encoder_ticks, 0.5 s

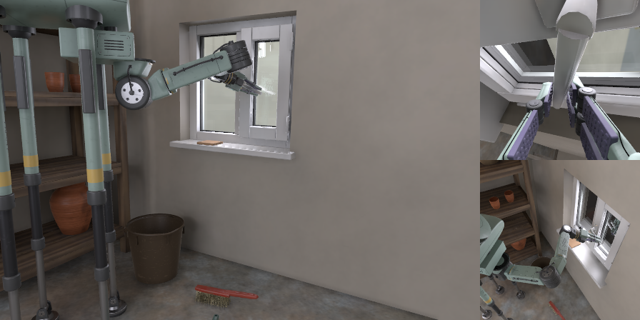R joints 11 111 -88 109 -140 82 9, 778 384 908, 91 22 -34, 36 -4 93, 19. Torso joints 463. Camera 236 -1192 873, 28 94 -18, 96 -28 2
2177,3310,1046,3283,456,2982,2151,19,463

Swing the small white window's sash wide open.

2149,3356,981,3293,320,3043,2031,0,465
